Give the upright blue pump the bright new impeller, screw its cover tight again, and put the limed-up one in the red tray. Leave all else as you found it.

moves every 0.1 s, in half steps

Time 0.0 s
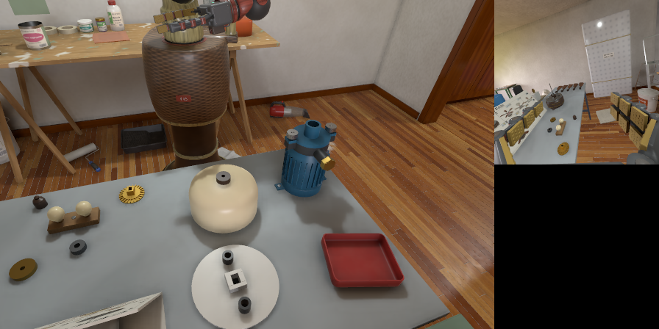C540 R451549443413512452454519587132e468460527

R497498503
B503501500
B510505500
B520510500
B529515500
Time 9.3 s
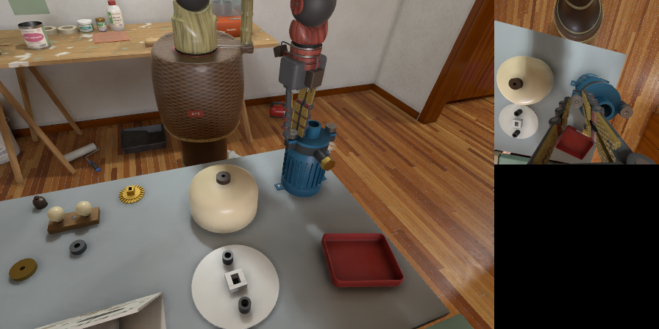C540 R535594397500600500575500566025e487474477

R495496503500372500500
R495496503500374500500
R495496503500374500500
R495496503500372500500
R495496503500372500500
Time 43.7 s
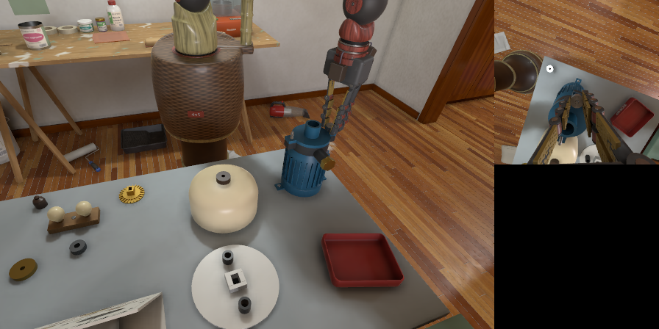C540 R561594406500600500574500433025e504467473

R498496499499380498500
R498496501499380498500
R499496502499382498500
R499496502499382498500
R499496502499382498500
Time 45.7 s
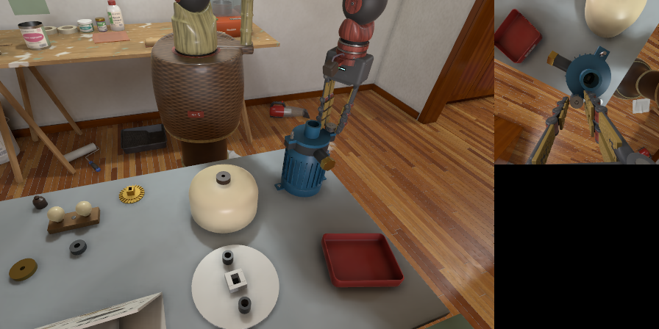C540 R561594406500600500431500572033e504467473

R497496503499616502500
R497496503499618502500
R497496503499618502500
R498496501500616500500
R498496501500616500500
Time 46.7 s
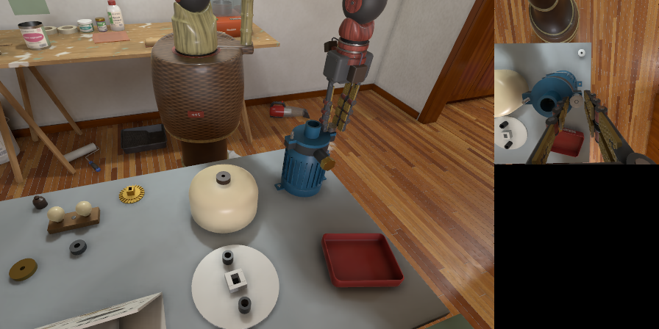C540 R562594406500600500594500535033e504466474

R498498501499616502500
R498496501499618502500
R497496503500618500500
R497496503500618500500
R497496503500616500500
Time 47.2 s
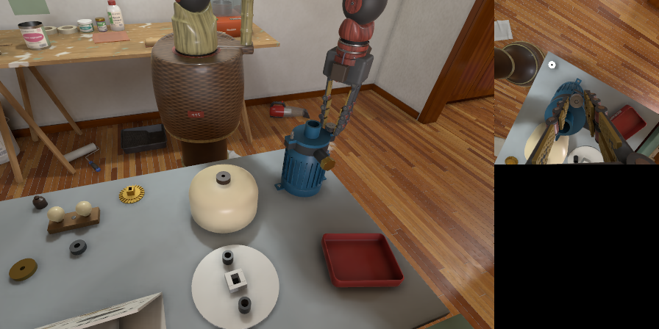C540 R561594406500600500570500429033e504466473

R498496501500616500500
R498496501500618500500
R498496501499614502489
R499496502499588502500
R499496502500554500500
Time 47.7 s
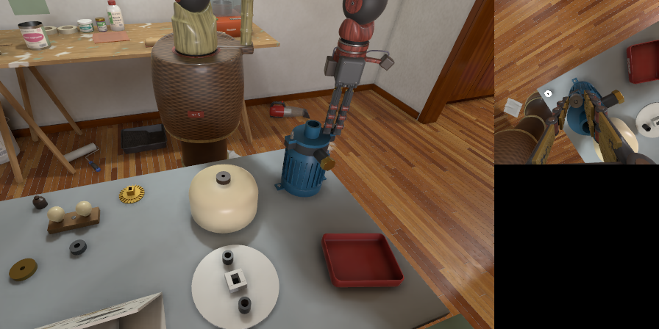C540 R561594406500600500481500402033e504466473

R499496504500502500500
R497496503501454498500
R498494501501412498500
R498494501499388498500
R498494501498376499500
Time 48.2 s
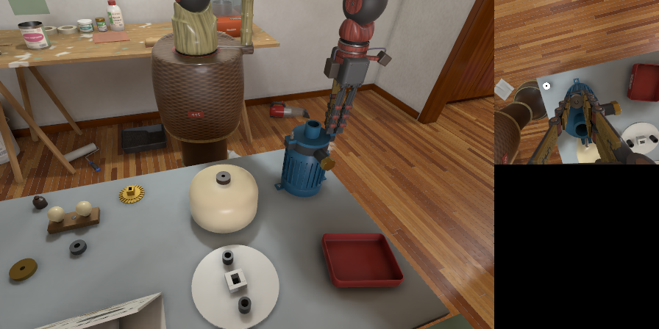C540 R562594406500600500526500403026e504466473

R498494501498374499500
R498496501500374500500
R498496501501374498500
R498496501501374498500
R498496501501374498500
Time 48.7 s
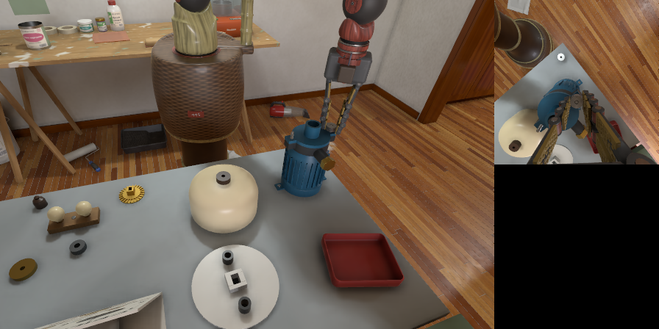C540 R561594406500600500598500481026e504466473

R498496501498374499500
R498496501499374498500
R498496501499376498500
R498496501501376498500
R498494501500374500500
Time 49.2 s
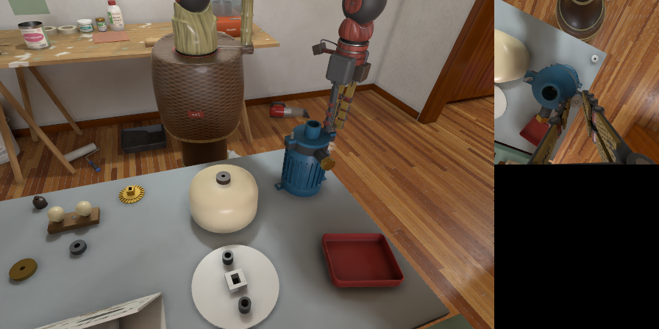C540 R561594406500600500561500579026e504466473

R498494501500374500500
R498494501499374498500
R498494501499374498500
R498494501499374498500
R498494501498376499500
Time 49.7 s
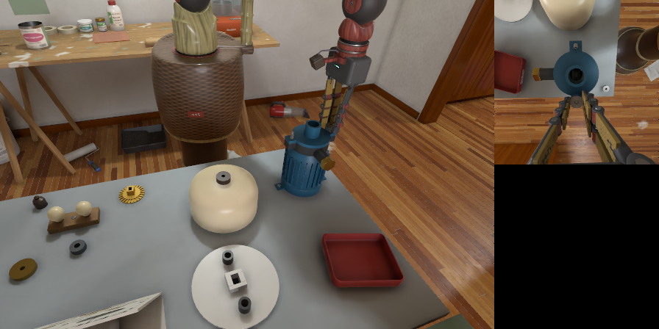C540 R561594406500600500465500594026e504466473

R498496501498390499500
R498496501498412499500
R498496501500448500500
R498496501500480500500
Re498520501
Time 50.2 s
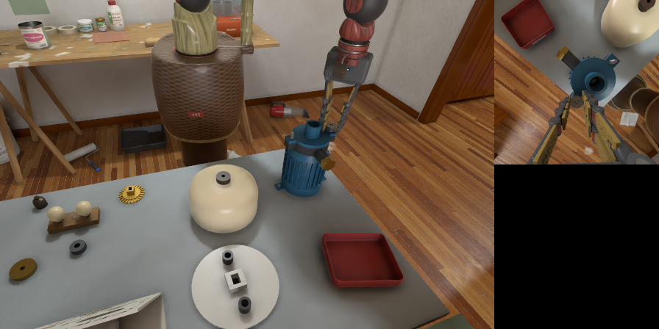C540 R561594406500600501411500545026e504466473

hold
hold
hold
R498496501498502499510
R498496501498510499508
R498496501500536500500
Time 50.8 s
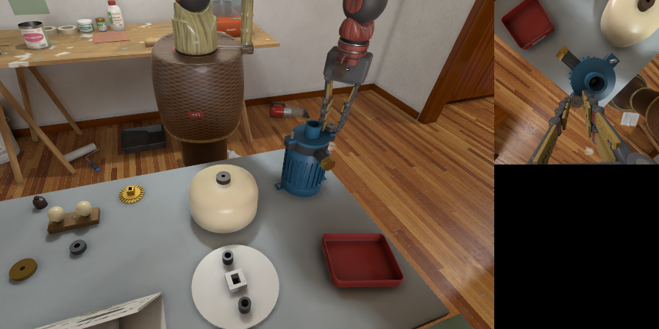C540 R561594406500600500412500547026e504467474

R498496501500564500500
R497496503500590500500
R497496503500606500500
R499496504500614500500
R498496501499614502500
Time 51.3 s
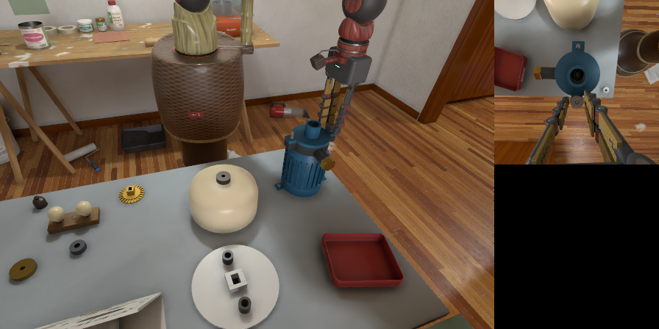C540 R561594406500600500471500596034e504467474

R498496501499614502500
R498496501500616500500
R499496504500616500500
R497496503502616501500
R498496501502616501500
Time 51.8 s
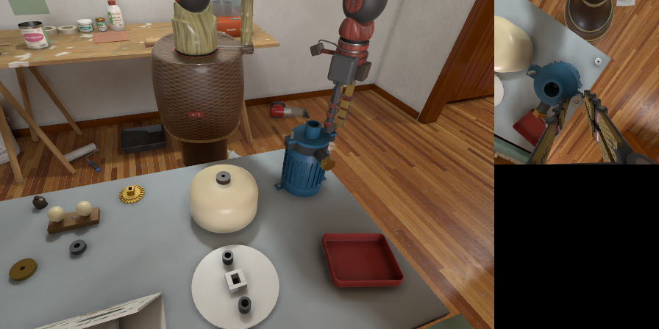C540 R561594406500600500567500574034e504466474

R498496501500616500500
R498496501499614502500
R499496504499614502500
R499496502500616500500
R498496501500616500500
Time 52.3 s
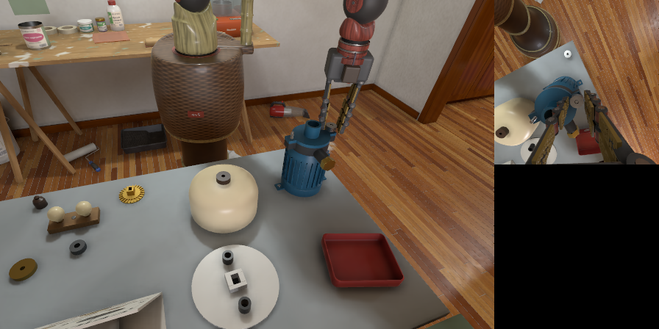C540 R562594406500600500598500481034e504466474

R498496501500616500500
R497496503500616500500
R497496503500616500500
R497496503499614502500
R498496501499614502500
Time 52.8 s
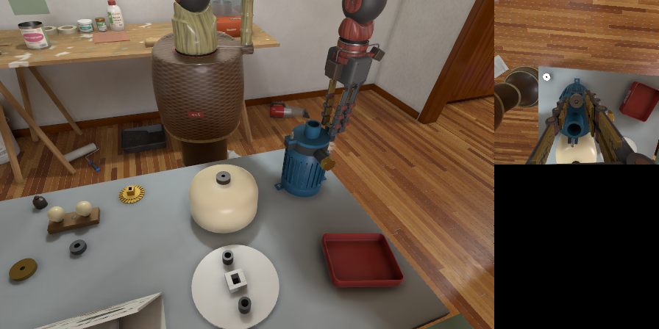C540 R561594406500600500534500406034e504466474

R499496502500610500489
R499496502500588500500
R497496503500554500500
R497496503500504500500
R497496503500458500500
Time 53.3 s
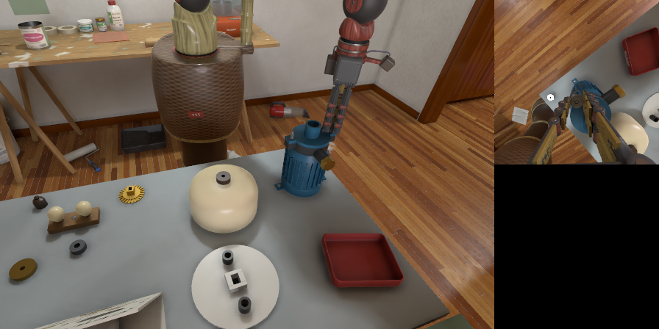C540 R562594406500600500475500403026e504466474

R498496501500418500500
R496496501501394498500
R496496499501384498496
R498496499499382498500
R498496499498382499500
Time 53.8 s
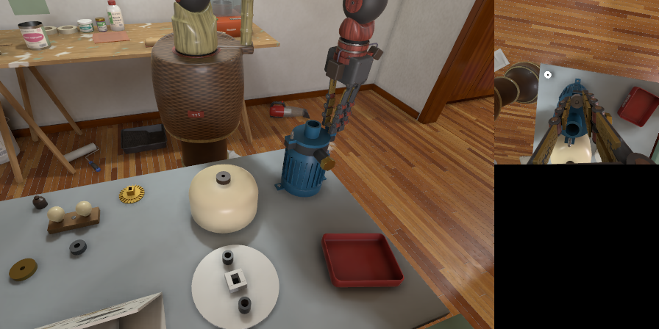C540 R561594407500600501560500420026e504466473

R498496499498382499500
R498496499499382498500
R498496499499382498500
R498496499499382498500
R498496499499382498500
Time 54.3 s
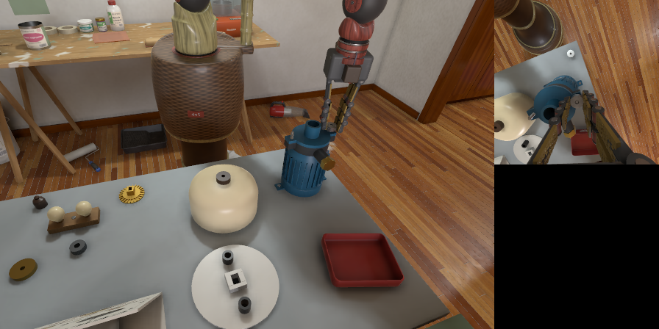C540 R561594406500600500599500511026e504466473

R499496502501382498500
R499496502500382500500
R499496502498382499500
R499496502499384498500
R498496501501384498500
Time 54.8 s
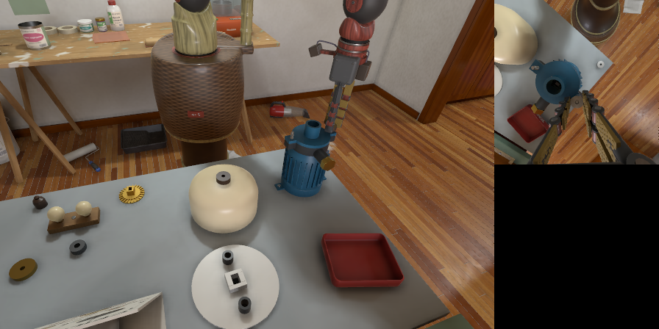C540 R561594406500600500540500592026e504466473

R498496501501382498500
R498496501501382498500
R497496503499382498500
R497496503499382498500
R497496503500388500510
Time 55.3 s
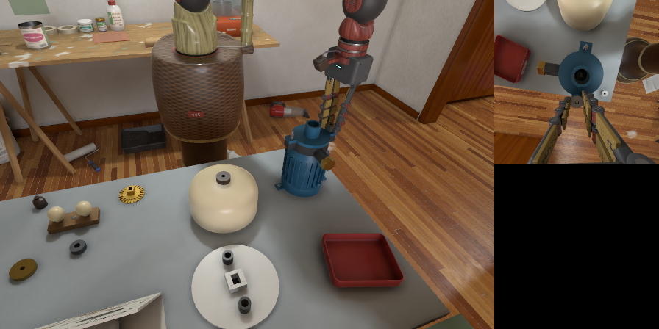C540 R561594406501600500441500581026e504466474

R497496503500412500507
R497496503500444500500
R497496503498498499500
R498496501500546500500
R498496501500588500500
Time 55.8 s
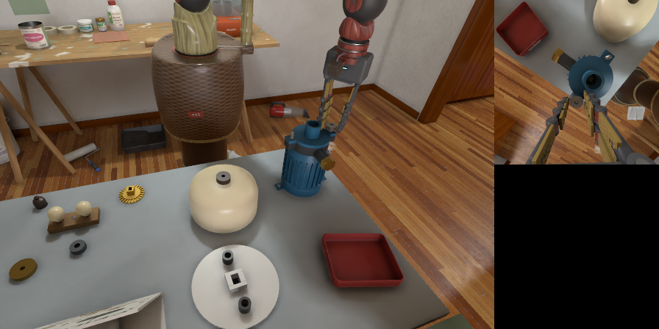C540 R561594406500600500417500556033e504466474

R498498501500612500500
R499496502499624502500
R499496504499626502500
R498496501500626500500
R498496501500626500500
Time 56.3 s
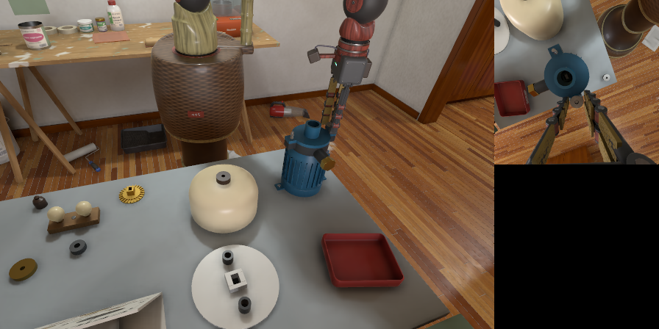C540 R562594406500600500514500599033e504466474

R498494501500626500500
R497496503500624500500
R497496503500624500500
R498496501502626501500
R498496501502626501500
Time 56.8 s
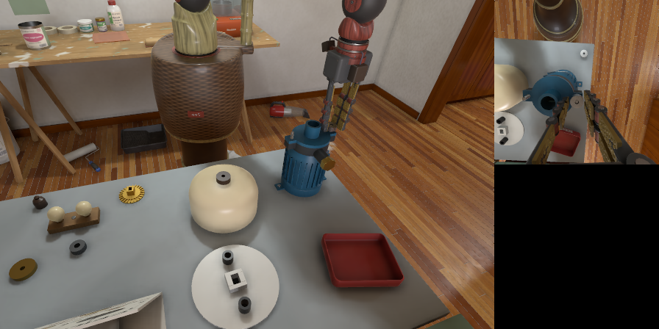C540 R561594406500600500591500541033e504466473

R498496501499626502500
R498496501499626502500
R499494502500626500500
R499496504500626500500
R497496503500626500500
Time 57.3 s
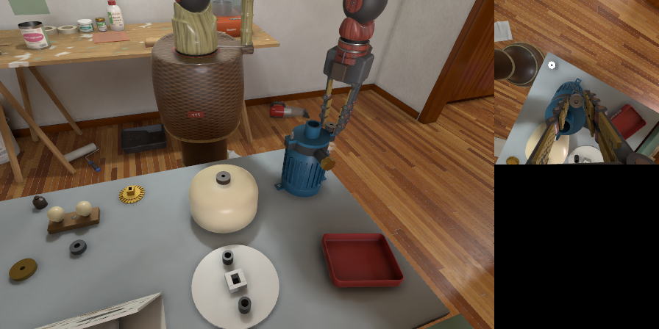C540 R561594406500600500569500428033e504466473

R497496503500624500500
R498496501500622500489
R498496501499610502500
R498496501499590502500
R499496502500552500500
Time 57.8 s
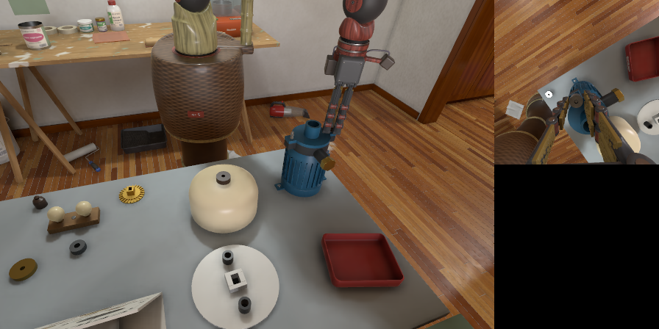C540 R561594406500600500477500403033e504466473

hold
hold
R498496499500500500500
hold
Re499520502
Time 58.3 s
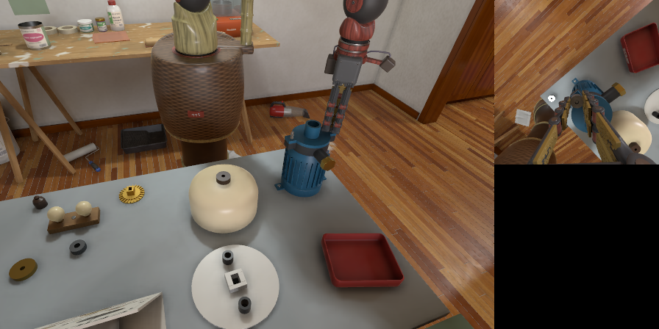C540 R562594406500600501468501405026e504466473

hold
hold
Re501512498
hold
hold
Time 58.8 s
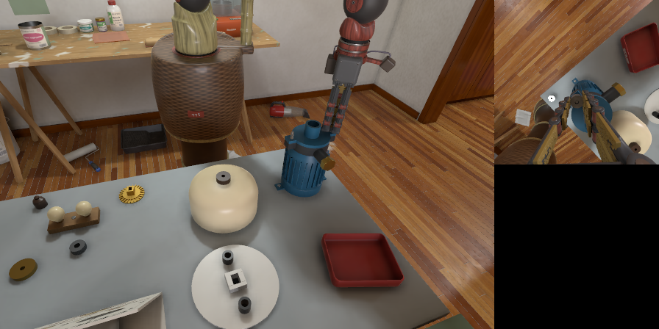C540 R562594406500600501468501405026e504467474

R496496499498452499500
R496496499499404498500
R498496499499378498500
R498496499499374498500
R498496499498374499500
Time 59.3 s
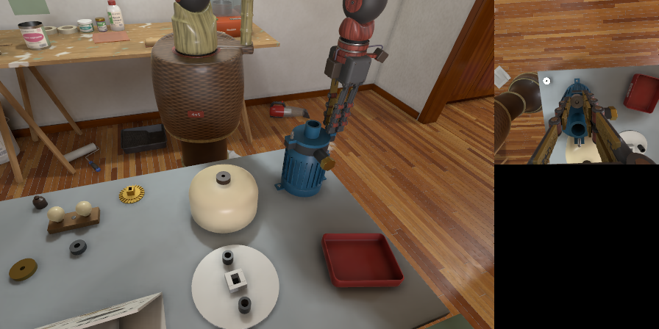C540 R561594407500600500531500405026e504467474

R498496499498374499500
R498496499499374498500
R498496499501374498500
R498496499499374498500
R499496502499374498500
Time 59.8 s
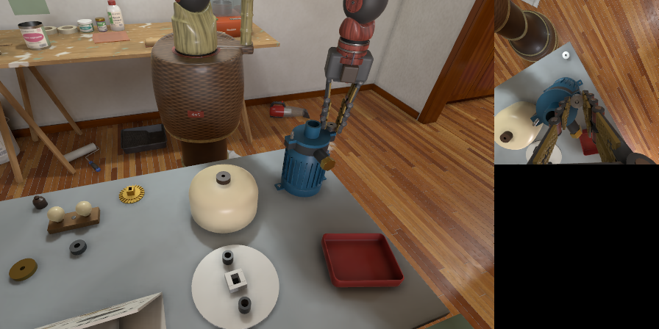C540 R561594406500600501600500496026e504467474

R499496502499374498500
R499496502499374498500
R499496502499374498500
R498496501501376498500
R498496501500376500500
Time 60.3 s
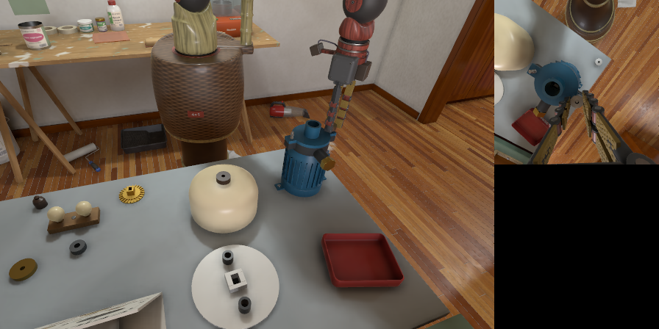C540 R561594406500600500548500588026e504467474

R497496503501376498500
R497496503499376498500
R497496503499376498500
R497496503500376500500
R497496503500380500510
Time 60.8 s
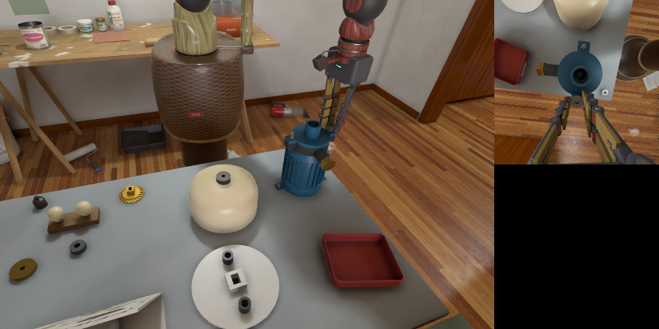C540 R562594406500600500443500582026e504467474

R497496503498406499507
R496496501498442499500
R496496501500494500500
R498496501500542500500
R499496502500582500500
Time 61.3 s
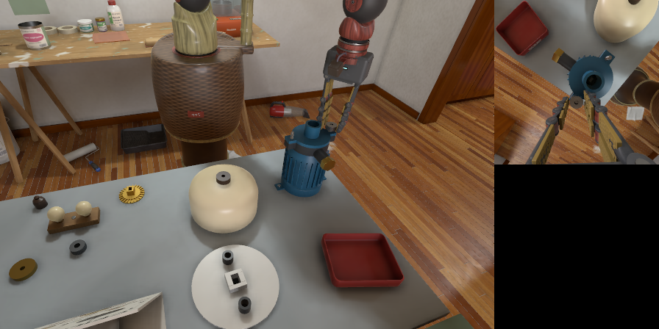C540 R561593406500600500420500560033e504467474

R499496504500604500500
R497496503500614500500
R498496501499618502500
R498496501499618502500
R499496502500618500500
